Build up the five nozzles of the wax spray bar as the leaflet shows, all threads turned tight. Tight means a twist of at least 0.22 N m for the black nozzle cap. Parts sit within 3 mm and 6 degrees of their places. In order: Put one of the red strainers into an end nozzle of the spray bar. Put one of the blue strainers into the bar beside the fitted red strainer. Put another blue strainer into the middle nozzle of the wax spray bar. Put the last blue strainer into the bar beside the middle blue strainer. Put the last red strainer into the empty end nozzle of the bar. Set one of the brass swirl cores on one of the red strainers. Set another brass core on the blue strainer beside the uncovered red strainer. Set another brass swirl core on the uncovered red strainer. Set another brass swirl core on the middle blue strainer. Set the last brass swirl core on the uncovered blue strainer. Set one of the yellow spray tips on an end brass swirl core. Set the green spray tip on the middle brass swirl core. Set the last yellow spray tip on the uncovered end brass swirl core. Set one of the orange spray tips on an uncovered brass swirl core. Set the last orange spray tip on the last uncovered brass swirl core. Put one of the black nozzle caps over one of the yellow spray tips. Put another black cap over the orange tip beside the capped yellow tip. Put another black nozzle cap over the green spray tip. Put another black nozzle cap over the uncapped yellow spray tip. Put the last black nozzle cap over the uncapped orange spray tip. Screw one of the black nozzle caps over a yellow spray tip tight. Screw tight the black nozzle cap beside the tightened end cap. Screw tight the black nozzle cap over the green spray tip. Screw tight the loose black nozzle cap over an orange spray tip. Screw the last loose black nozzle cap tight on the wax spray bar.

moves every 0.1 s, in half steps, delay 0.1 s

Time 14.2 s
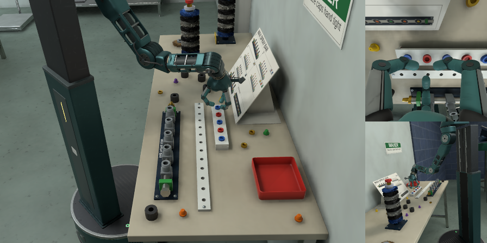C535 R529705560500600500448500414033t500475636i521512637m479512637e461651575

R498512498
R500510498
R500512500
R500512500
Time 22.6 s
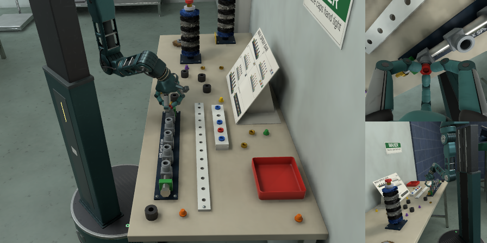C535 R478703557501600500408501461019t500481635i516509636m486508635e418667596

R500502500500504502500t500498500i502501500m498501500
Rt500498500i502501500m497502500
Rt500496500i504502500m496502500
R500492500t500494501i505503501m494503500
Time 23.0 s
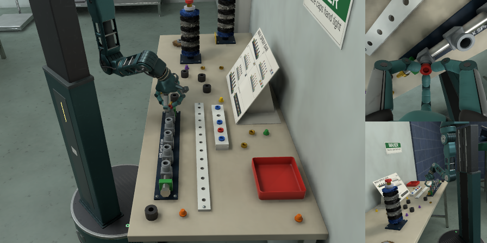C535 R478703557500600500407500464023t500479635i518510635m484509636e418667596

R500480500t500494502i505503502m495503501
R515468504t500499501i502501501
R532462511
R562470520
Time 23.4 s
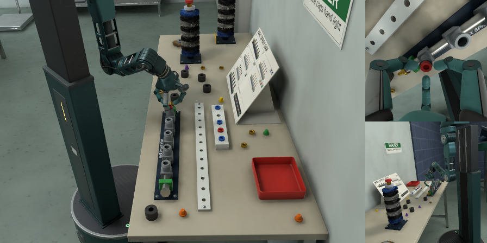C535 R478700557500600500407500464035t500473637i523513637m479512636e419667595

R590486527
R607502532500502500500
R614512535
R616518537500502498500
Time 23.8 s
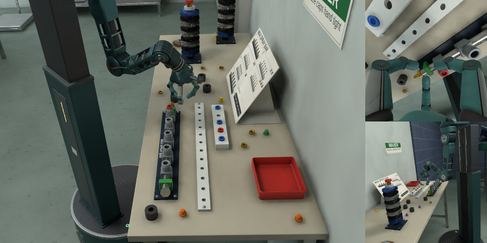C535 R495696562499600500407499464034t500474636i522513637m478512636e429666589

R616522537
R605526535
R594530531502502498500
R573536522
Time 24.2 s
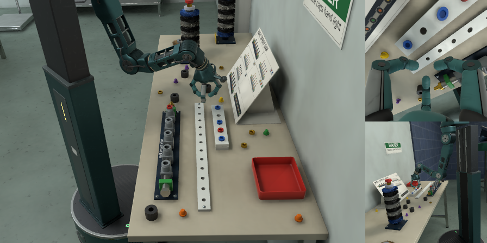C535 R518701570499600500406499465034t500474636i522513637m478512636e443662587

R551540514500502498500
R525536506
R509528503
R502516500
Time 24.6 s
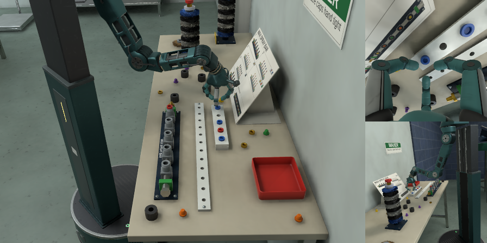C535 R529708573499600500406499466034t500474636i522513637m478512636e451659587

hold
hold
hold
R500508500
R500518500
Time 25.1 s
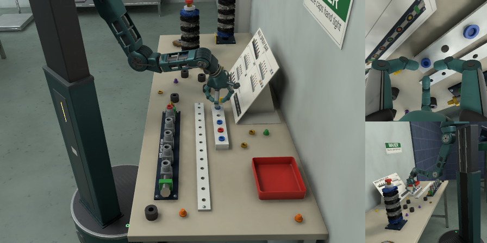C535 R530710573500600500406500466034t500474636i522513637m478512636e450660587

R500526500
R500528498
R500522498
R500514500
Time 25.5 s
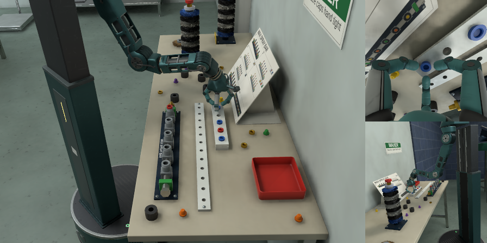C535 R530715573500600500406500466034t500474636i522513637m478512636e450660587

R500506502
hold
hold
hold
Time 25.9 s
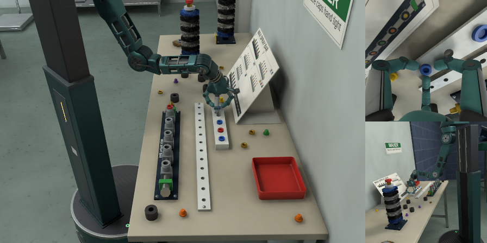C535 R530717573500600500406500466034t500474636i522513637m478512636e450660587

Rt500506500i496497500m504497500
hold
Rt500505500i496497500m504497500
Rt500503500i495497500m504497500
Rt500503500m504497500
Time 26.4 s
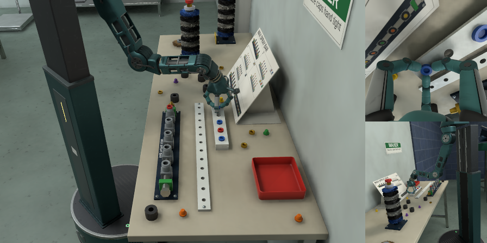C535 R530717573500600500406500466024t500480636i518510637m483510637e450660587

Rt500503500i495497500m505497500
Rt500500499i498499498m502499498
Rt500502497i494497495m505497495
Rt500505495i492495493m508495493
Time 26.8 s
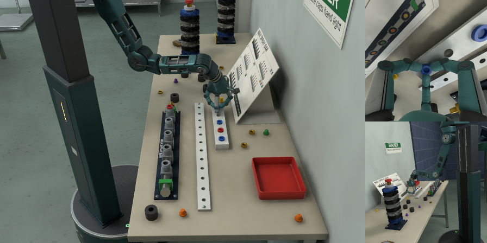C535 R530717573500600500406500466020t500481637i516509637m484509637e450660587

hold
R500494500t500505497
R498480500t500504498
R495460497
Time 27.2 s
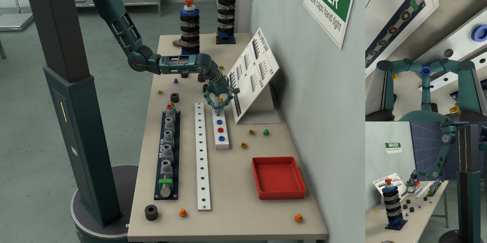C535 R530716573500600500406500466019t500482635i516509635m485509636e450660587

R493440493
R474432480
R449434462500502500500
R422444444
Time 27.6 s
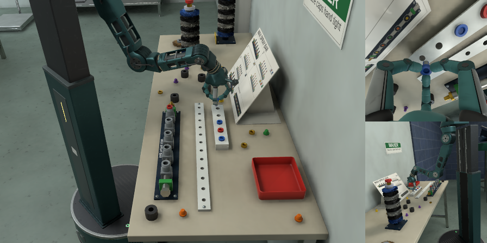C535 R526704570500600500406500466019t500482635i515509635m485509635e449660586

R409452432
R402462427500502502500
R400466426
R400470428500502502500
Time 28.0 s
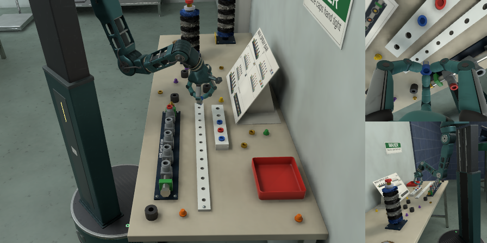C535 R508694557501600500405501468019t500482635i515509635m485509635e440663584

R400470428500502502500
R403476429500502502500
R412484434500502502500
R426498446
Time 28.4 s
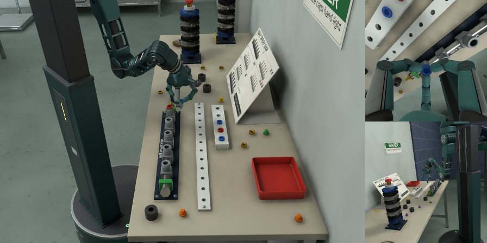C535 R488689543501600500405501469019t500482635i515509635m485509635e433664580

R444512459
R467524475
R486524488
R498518498
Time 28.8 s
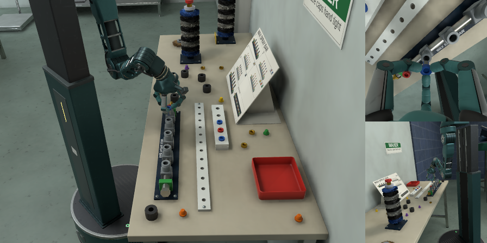C535 R478692535500600500405501469019t500482635i516509635m485509635e429664579

R500508500498502500500
hold
R500500500
hold
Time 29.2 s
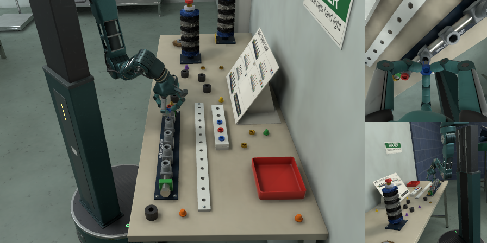C535 R477693535500600500405500470019t500482635i516509635m485509635e428665580

hold
R500502500
R500506502
R500510502
R500512502
R500512502
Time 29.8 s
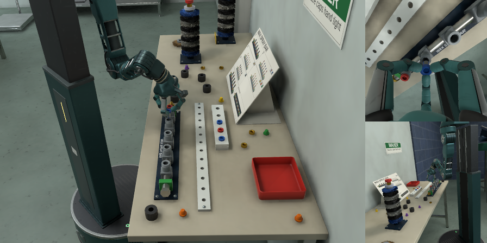C535 R477694535500600500405500470019t500482635i516509635m485509635e428665580

R500512502i493495495m507495495
R500512500i493495495m507494495
R500512500i493495495m507494495
R500512500i493495495m507494495
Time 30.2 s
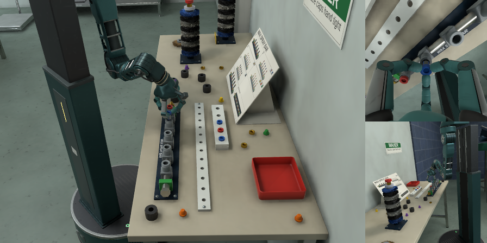C535 R478697535500600500405500470019t500482635i515509635m485509635e427665581

R500512500i493494495m507494495
R500512500i493494495m507494495
R500512500i493494495m507494495
R500512500i493494495m507494495
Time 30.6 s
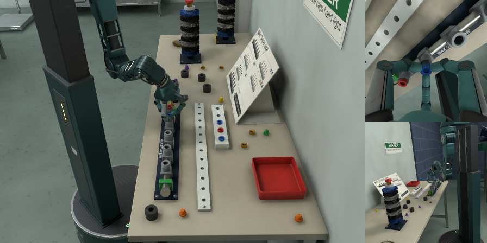C535 R478699535500600500405500470019t500482635i515509635m485509635e427665582

R500512500i493494495m507494495
R500512500i493494495m507494495
R500512500i493494495m507494495
R498510500i493494495m507494495
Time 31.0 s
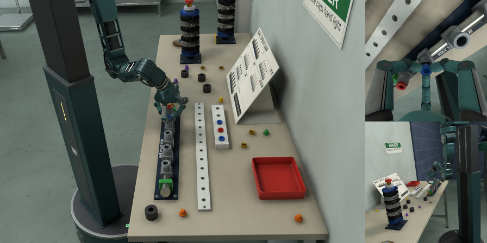C535 R478702535500600500405500470019t500482635i515509635m485509635e426665583

R498506500i493494495m507494495
Ri493494495m507494495
R500502500i493494495m507494495
Ri493494495m507494495
Rt500503499i495495497m505495497
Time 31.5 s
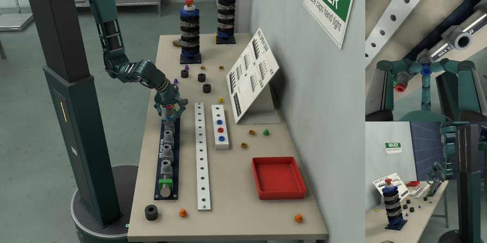C535 R477703535500600500405500470019t500482635i515509635m485509635e426665583

R500500500500504500500t500501500i498498499m502498499
R500500500500506500500t500499500i501500500m499500500
Rt500499500m499501500
R500502502500502500500t500498500i502501500m498501500
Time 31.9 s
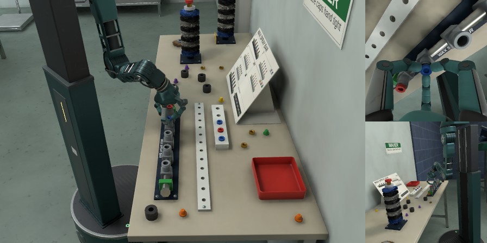C535 R477703535500600500404500473021t500481636i516509636m484509636e426666583

Rt500497500i502501500m498501500
R500498500t500494500i504503500m495503500
R502486500t500494501m494503501
R506470501500502500500t500497501m496502501
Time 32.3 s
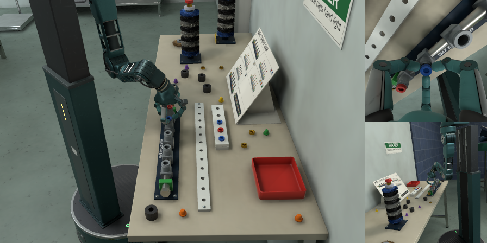C535 R477703536500600500404500473029t500476635i519511636m481511636e426666584

R529462505500508500500
R559466510500514500500
R594480518500520500500
R620498524500526500500i501500501
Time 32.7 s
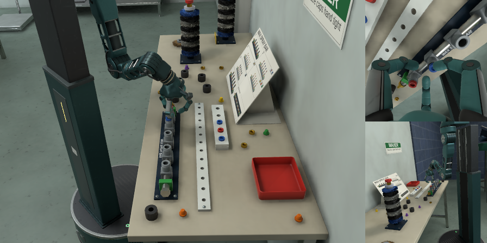C535 R485696537500600500402500480033t500474636i521512636m478513636e429665581

R632512526500528500500
R632522526500528498500
R626528525500528498500
R614532523500526498500
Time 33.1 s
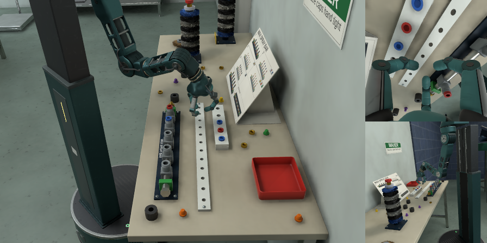C535 R512699542499600500400499499034t500474636i522513637m478513636e441661579

R589540519500520498500
R563544514500514498500
R534540506500510498500
R510528500
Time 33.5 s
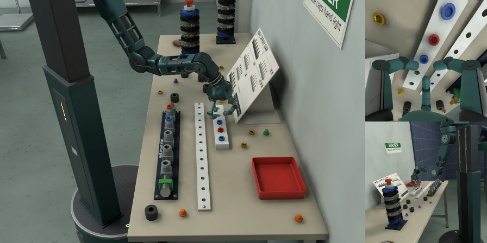C535 R529707546499600500401499512034t500474636i522513637m478513636e453657578

R498516498
hold
hold
R498510500
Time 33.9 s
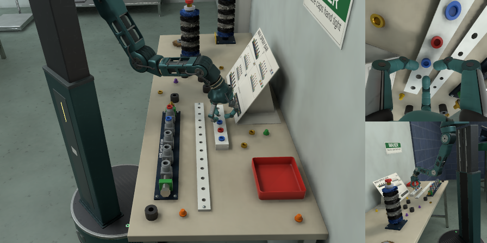C535 R529710545500600500401500514034t500474636i522513637m478513636e453657578

R498520500
R496528501
R498528498
R498524500
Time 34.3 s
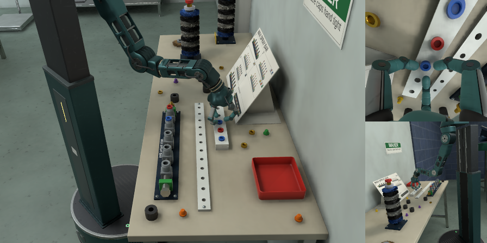C535 R529714545500600500401500514034t500474636i522513637m478513636e453657578

R500516500
hold
hold
hold
Rt500505500i496498500m504498500
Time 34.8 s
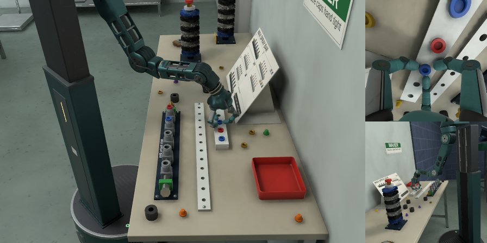C535 R529717545500600500401500514034t500475636i522512636m478513636e453657578

hold
Ri496498500m504498500
Rt500503500i496498500m504498500
Rt500503500i496498500m504498500
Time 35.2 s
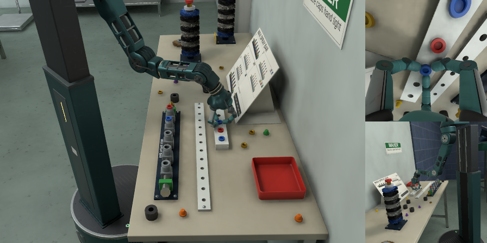C535 R529717545500600500401500514025t500479636i518510636m482510636e453657578

Rt500498500i496498500m504498500
Rt500499500i499500500m501500500
Rt500502499i497498498m503498498
Rt500506497i494497496m506496496
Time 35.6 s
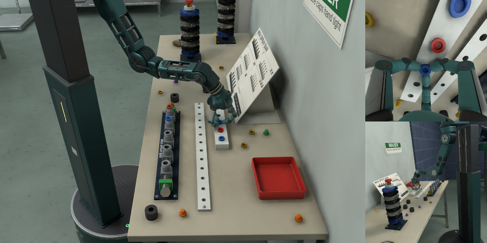C535 R529717545500600500401500514022t500479636i516509637m484509637e453657578

Rt500507496i492495494m508495494
R500494500
R500482500i493496495m507496495
R498462498
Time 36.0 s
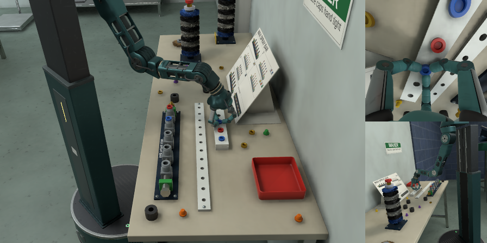C535 R529716545500600500401500514019t500481635i515509635m485509635e453657579

R495442497
R477432486
R450432468
R423442454
